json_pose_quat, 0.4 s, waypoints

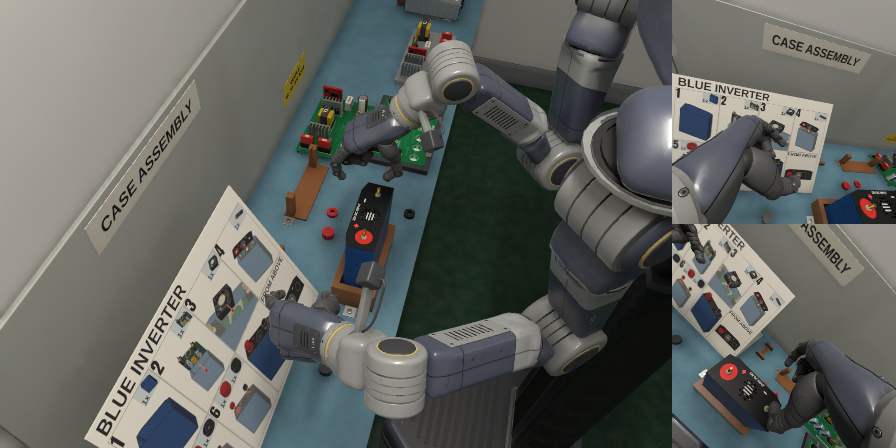R 382 -21 247, -1 -1 -100, 97 23 -1, 40, tips 16 10 116, 15 86 121, 7 44 75, -10 41 66, -21 39 60. L 406 235 251, 20 -74 -65, -96 -26 0, 32, tips 15 -14 124, 15 -79 126, 6 -44 74, -10 -40 66, -22 -39 60. Base. Camera 253 622 950, 16 -59 -79, -96 -29 2
{"right": {"position": [0.382, -0.021, 0.247], "rotation": [0.003, -0.621, -0.784, 0.005], "gripper": 0.040, "thumb": [0.016, 0.010, 0.116], "index": [0.015, 0.086, 0.121], "middle": [0.007, 0.044, 0.075], "ring": [-0.010, 0.041, 0.066], "little": [-0.021, 0.039, 0.060]}, "left": {"position": [0.406, 0.235, 0.251], "rotation": [0.257, 0.722, -0.549, 0.334], "gripper": 0.032, "thumb": [0.015, -0.014, 0.124], "index": [0.015, -0.079, 0.126], "middle": [0.006, -0.044, 0.074], "ring": [-0.010, -0.040, 0.066], "little": [-0.022, -0.039, 0.060]}, "base": [0.000, 0.000, 0.000]}

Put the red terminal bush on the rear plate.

{"right": {"position": [0.423, -0.070, 0.221], "rotation": [0.000, -0.499, -0.866, 0.002], "gripper": 0.024, "thumb": [0.016, 0.022, 0.107], "index": [0.016, 0.075, 0.108], "little": [-0.021, 0.039, 0.059]}, "left": {"position": [0.406, 0.234, 0.251], "middle": [0.006, -0.043, 0.073], "little": [-0.021, -0.039, 0.059]}}
